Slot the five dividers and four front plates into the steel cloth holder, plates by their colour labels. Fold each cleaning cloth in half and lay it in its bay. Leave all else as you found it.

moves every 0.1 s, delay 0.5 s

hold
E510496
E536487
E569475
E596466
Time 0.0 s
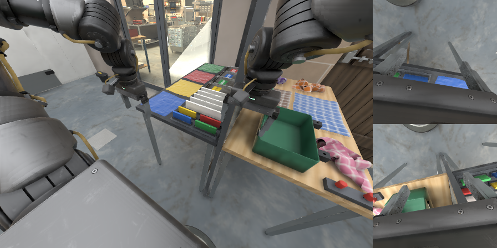C543 R540568323500600500416500555110e560477259 L447578355500600500416500555110e394491325 E533543

E606462
E594466
E565476
hold
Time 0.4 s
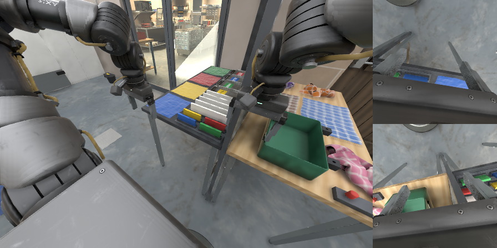C541 R551569317500600500424500565110e562478251 L463578360500600500424500565110e406492336 E540541

hold
hold
hold
hold
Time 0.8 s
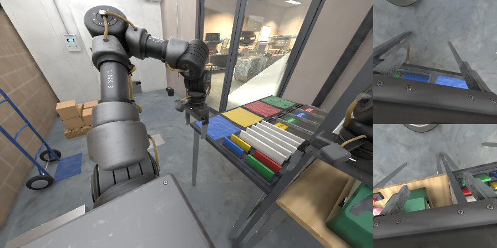C532 R581572287500600500455500589110e565481221 L516581361500600500455500590110e455495361 E563532

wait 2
E490502
E469504
E441507
E410511
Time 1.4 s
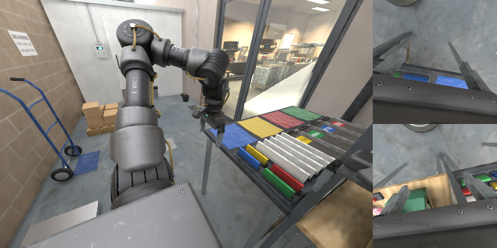C531 R583572282500600500460500592110e564481218 L522582360500600500460500592110e461496363 E566531

E382514
E359517
E344518
E336519
E334519
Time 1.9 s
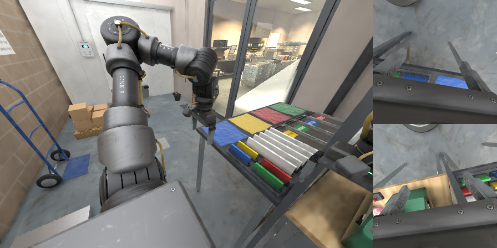C532 R574572295500600500447500585110e565481228 L503581362500600500447500585110e442495357 E557532

E341519
E355517
E378515
E406511
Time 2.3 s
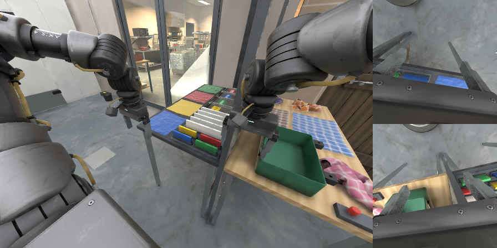C536 R524571328500600500408500540110e554480268 L427580344500600500408500540110e380494305 E523537

E438507
hold
hold
hold
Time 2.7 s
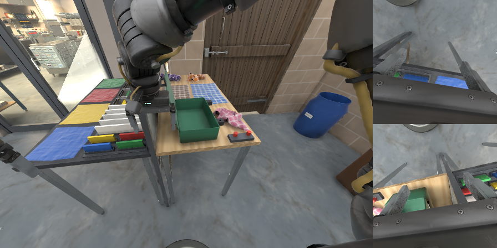C541 R457569325500600500404500474110e518478297 L371578276500600500403500474110e359492216 E484541

hold
hold
hold
hold
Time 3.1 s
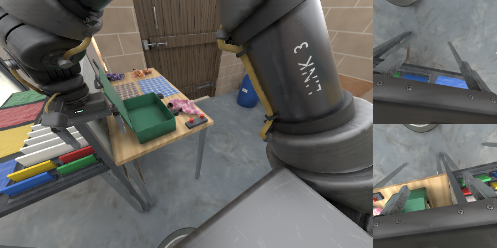C543 R433568311500600500414500449110e499478300 L364578242500600500414500449110e368492181 E469543

B500500502
B500500507
B499500515
B498500523
L500500498 B498500531
B498500538
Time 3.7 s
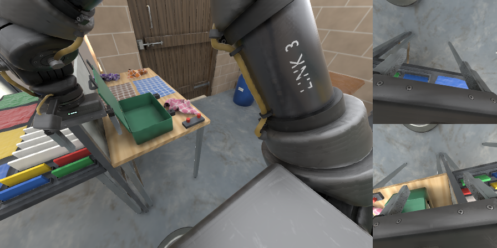C543 R432568311500600500415500448110e499478300 L364578240500600500414500448110e368492180 E468543

B497500545
R500500500 B496500552
B496500558
R500499498 L500499498 B496500564
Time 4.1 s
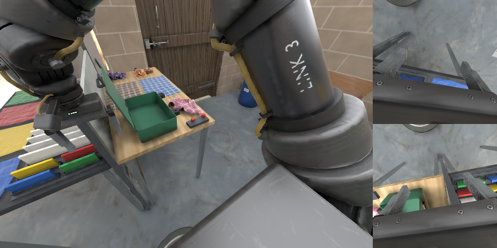C543 R432568311500600500415500448110e499478300 L364578240500600500414500448110e368492179 E468543

B496500569
L500500499 B496500572
R500500500 B495500577
B494500580
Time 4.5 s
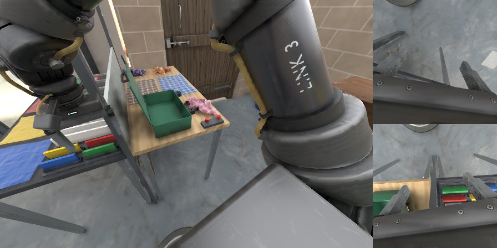C543 R432569311500600500415500448110e499478300 L364578240500600500414500448110e368492179 E468543

B494500581
B495500585
B495500585
B494499586
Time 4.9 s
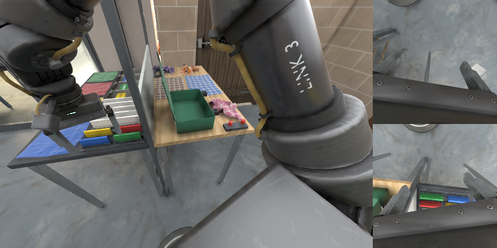C543 R432568310500600500415500448110e499478300 L364578240500600500414500448110e368492179 E468543

B494500583
L501499499 B495500584
B495500581
B495500578
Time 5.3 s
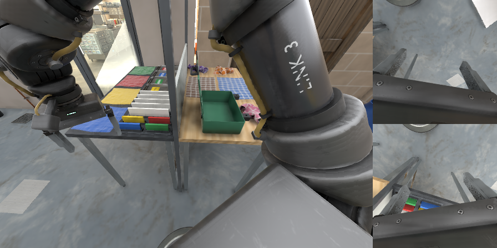C543 R432568310500600500415500448110e499478300 L364578240500600500414500448110e368492179 E468543

B495500574
B495500569
L501500501 B495500566
B496500559
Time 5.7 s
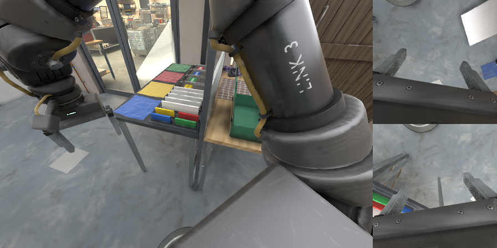C543 R432568311500600500415500448110e499478300 L364578240500600500414500448110e368492179 E468543

R501500501 B497500553
B497500546
L501499502 B497500540
B498500532
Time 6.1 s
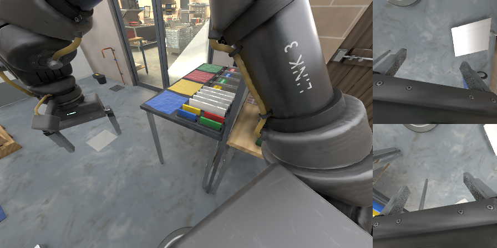C543 R432568311500600500415500448110e499478300 L364578240500600500414500448110e368492179 E468543

B498500525
R501500501 L500500501 B499500517
L500500502 B499500509
B501500502
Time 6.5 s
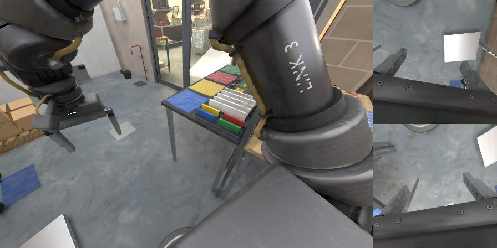C543 R432568311500600500415500448110e499478300 L364578240500600500414500448110e368492179 E468543

R501500501 B505500499
B510500499
B516500499
B521500499
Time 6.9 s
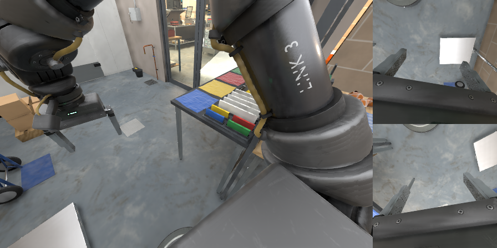C543 R432568311500600500415500448110e499478301 L364578240500600500414500448110e368492180 E468543

B527500498
B532500498
B537500498
B541500499
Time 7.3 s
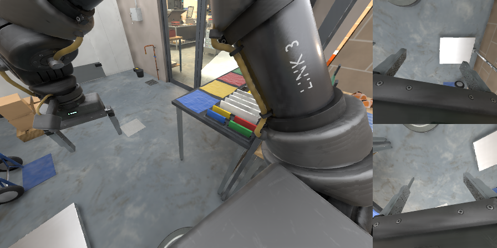C543 R432568311500600500415500448110e498478301 L364577241500600500414500448110e368492180 E468543

B546500499
B550500500
B554500500
B558500500
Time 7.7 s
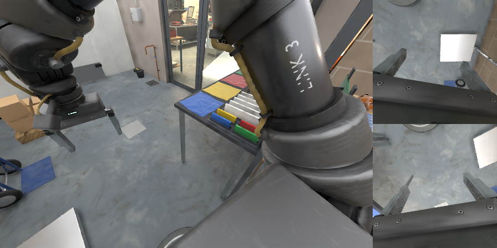C543 R432568311500600500415500448110e499478301 L364578240500600500414500448110e368492180 E468543

B561500500
B564500500
B567500500
B570500500
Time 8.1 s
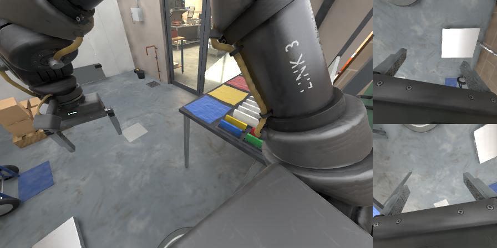C543 R432568311500600500415500448110e499478301 L364578241500600500414500448110e368492180 E468543

B572500500
B574500500
B574500500
B574500500
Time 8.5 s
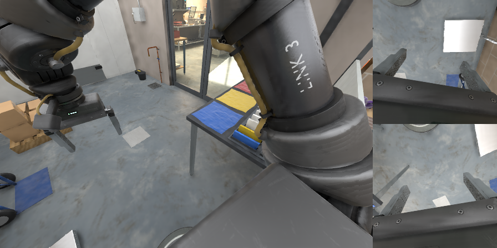C543 R432568311500600500415500448110e499478301 L364578241500600500414500448110e368492180 E468543

B574500499
B575499500
B576500500
B575500501
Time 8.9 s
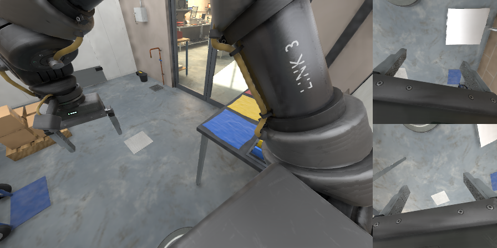C543 R432568311500600500415500448110e499478300 L364578240500600500414500448110e368492179 E468543

B574500501
B571500499
B569500500
B567500500
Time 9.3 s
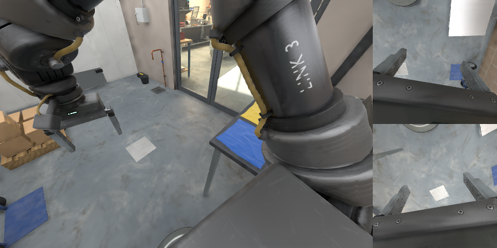C543 R432568311500600500415500448110e499478300 L364578240500600500414500448110e368492180 E468543

B564500500
B560500500
B557500500
B554500500
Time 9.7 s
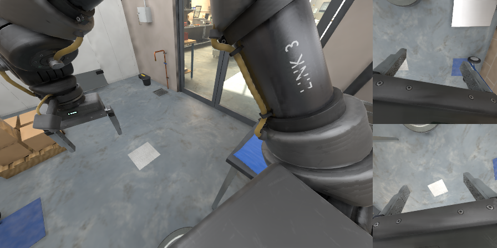C543 R432568311500600500415500448110e499478300 L364578240500600500414500448110e369492179 E468543

B549500500
B545500500
B541500500
B536500500
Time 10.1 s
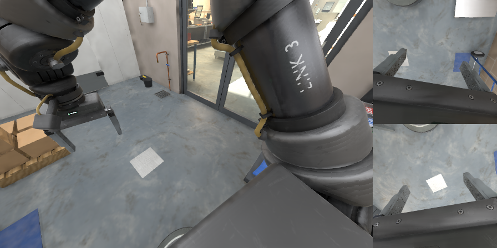C543 R432568311500600500415500448110e499478300 L364578240500600500414500448110e368492179 E468543

B531500500
B526500500
B520500500
B515500500
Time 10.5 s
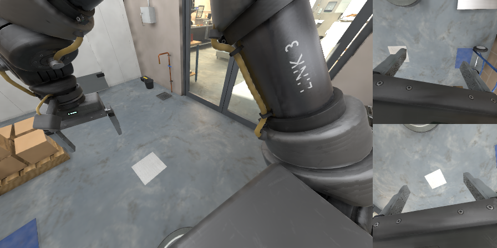C543 R432568311500600500415500448110e499478300 L364578240500600500414500448110e368492179 E468543

B510500500
hold
B503500497
B508500491
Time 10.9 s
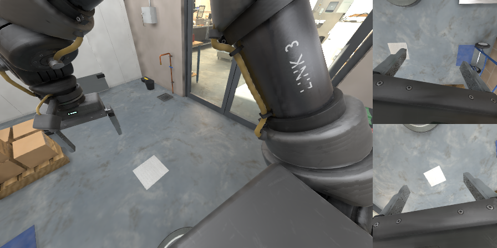C543 R433569311500600500415500448110e499478300 L364578240500600500414500448110e369492179 E468543

B515499482
B522499474
R499502505 L499501505 B529499467
B536498460
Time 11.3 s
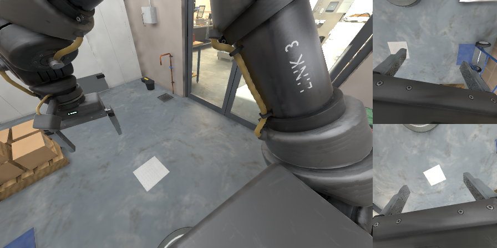C543 R432568311500600500415500448110e499478300 L364578240500600500414500448110e368492180 E468543

R501500502 B542498452
L501500502 B546498448
B552497442
B556496435
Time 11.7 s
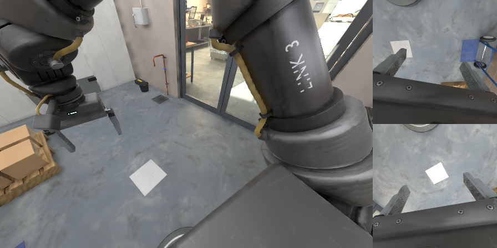C543 R432568311500600500415500448110e499478301 L364578241500600500414500448110e368492180 E468543

L500500503 B560496432
B564496428
B567495425
R502500501 B569495421
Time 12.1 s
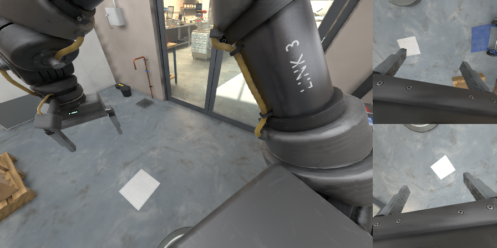C542 R433568311500600500415500448110e499478301 L364578241500600500414500448110e368492180 E468543

B571494419
L502499501 B574494417
B573494417
B572494419
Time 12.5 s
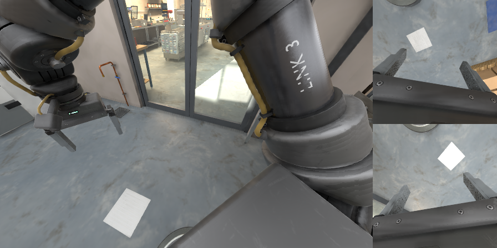C543 R433568311500600500415500448110e499478301 L364578241500600500414500448110e369492180 E468543

R502499499 B573494417
B571494420
B569494421
B566495425
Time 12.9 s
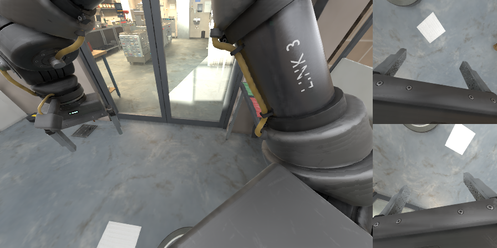C543 R433569311500600500415500448110e500477300 L364578241500600500414500448110e369491180 E468543

B564495430
B560495433
B555496438
L502499499 B549496446
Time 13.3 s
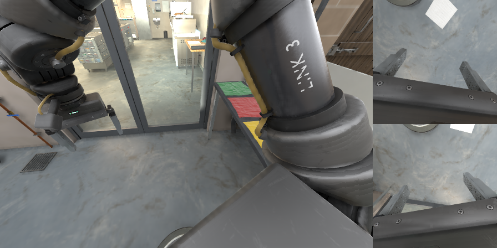C543 R433569311500600500415500448110e500477301 L364578241500600500414500448110e369491180 E468543

B545497452
R501499498 B539497459
L501499498 B533498466
B526498475
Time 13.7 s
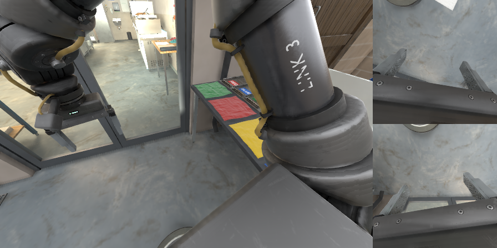C543 R433569311500600500415500448110e500477300 L364578241500600500414500448110e369491180 E468543

L501499497 B520499483
R500498497 L501499496 B513499490
B506499496
hold
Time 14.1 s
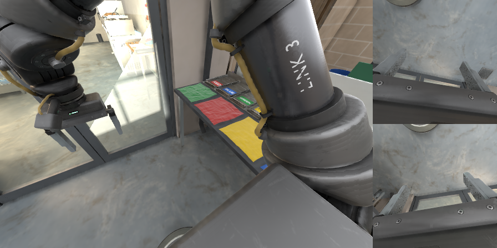C543 R433569311500600500415500448110e499477300 L364578241500600500414500448110e369491179 E468543

hold
hold
R501501501
hold
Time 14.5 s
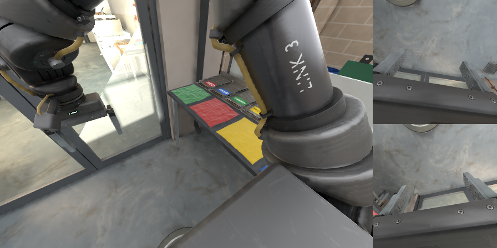C543 R432568311500600500415500448110e499478300 L364578240500600500414500448110e369492179 E468543

hold
hold
B500500500
R500498500 L500498500
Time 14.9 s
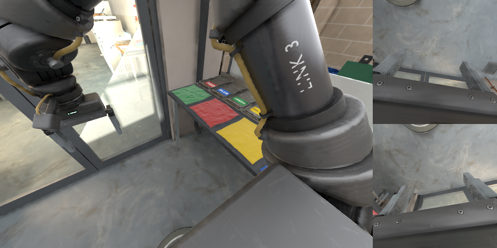C543 R432568311500600500415500448110e499478300 L364578240500600500414500448110e368492179 E468543

R500495500e500495500 L500495500e500495500
R501490500e500489500 L500490500e500490500
R501485500e500484501 L501485500e499485500
R501481500e500481500 L501481500e500481500
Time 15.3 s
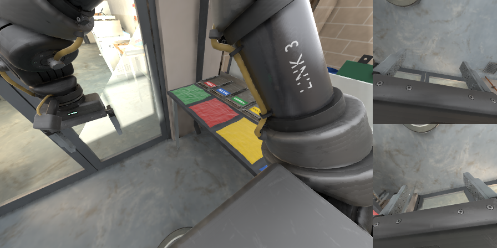C543 R432569311500600500415500448110e499478301 L364578240500600500414500448110e368492180 E468543

R500477500e500479499 L501476500e501478500
R500474500e501478498 L500474500e502477499
R500475500e501478499 L500475500e502477499
R501478500e501479500 L500478500e501478500
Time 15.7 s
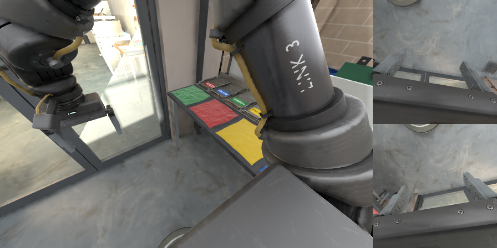C543 R433568311500600500415500448110e499477300 L364577240500600500414500448110e369492179 E468543

R500480500e500480500 L500480500e499480500
R500480500e500480500 L500481500e499480500
R500479500e500479500 L501479500e500479500
R500480500e500479500 L501479500e500479500
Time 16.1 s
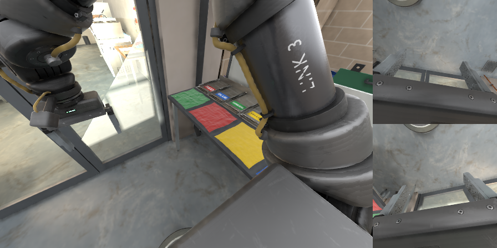C543 R432567311500600500415500448110e499477300 L364576240500600500414500448110e369491179 E468543

R501479500e500480500 L501479500e500479500
R501479500e500479500 L500480500e500479500
R500478500e500479500 L500478500e500479500
R500481500e499480500 L500480500e499480500
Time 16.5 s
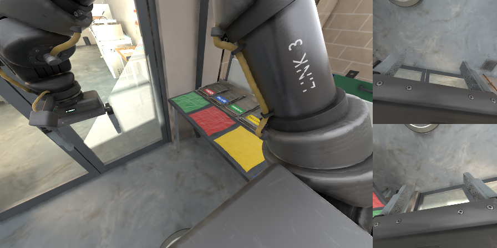C543 R433567311500600500415500448110e499477300 L364576240500600500414500448110e369491179 E468543

R500480500e500479500 L500479500e500479500
R500479500e500479500 L500479500e500479500
R500478500e500479500 L501478500e500479500
R501479500e500479500 L501479500e500479500
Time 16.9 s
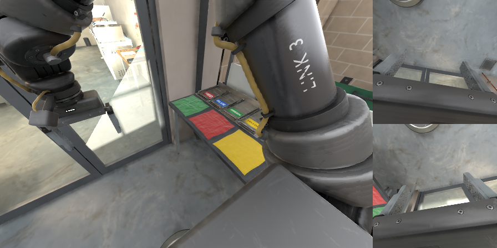C543 R432567311500600500415500448110e499477300 L364576240500600500414500448110e369491179 E468543

R501480500e500479500 L500480500e500479500
R500480501e500479500 L500480500e500479500
R500479500e500480500 L500479500e500480500
R500480500e500480501 L500480500e499480500
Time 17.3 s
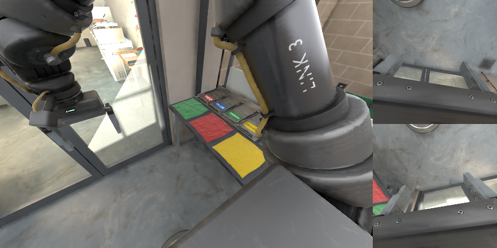C543 R432567311500600500415500448110e499477300 L364576240500600500414500448110e369491179 E468543

R500480500e500479501 L500480500e499480500
R501482500e499479501 L501482500e498480501
R501485500e498481502 L501485500e497482501
R501490500e499488501 L500490500e498488501
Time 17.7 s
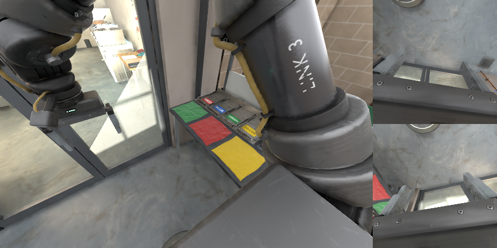C543 R432567311500600500415500448110e499477300 L364576240500600500414500448110e369491179 E468543

hold
hold
hold
B504500495
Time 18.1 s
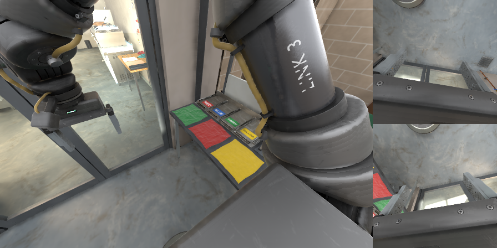C543 R432568311500600500415500448110e499477300 L364577240500600500414500448110e368492179 E468543

R500499500 B512500485
B522499472
L499500507 B531499462
R499502509 B539499453
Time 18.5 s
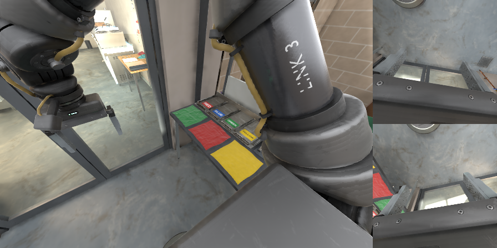C543 R433569311500600500415500448110e499478300 L364578240500600500414500448110e368492179 E468543

B546498444
L500500503 B551497433
R502500501 B555497428
R503500502 B557497427
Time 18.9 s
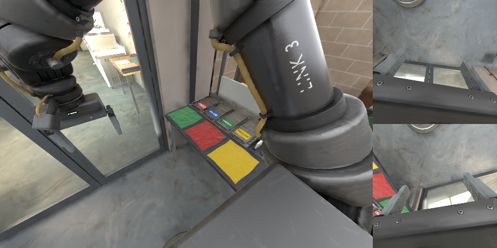C542 R432568311500600501415500448110e498478302 L364577241500600501414500448110e368492181 E468543

L503499502 B558496424
B557496423
B553496429
B549497436
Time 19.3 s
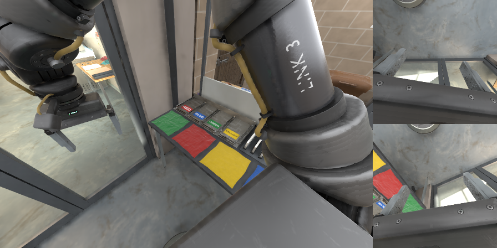C543 R433568311500600500415500448110e500477301 L364578241500600500414500448110e369491180 E468543

B541498446
B534498456
L503498494 B526499465
B516499478
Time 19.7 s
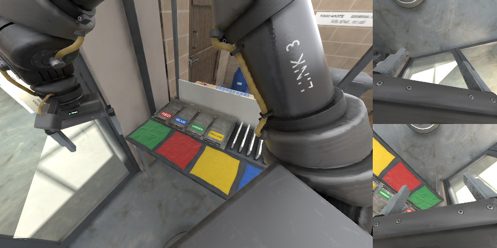C543 R433569311500600500415500448110e500477300 L364578241500600500414500448110e369491179 E468543

R500499496 L500499496 B507499492
L500499494 B507499504
B516500518
B528500534
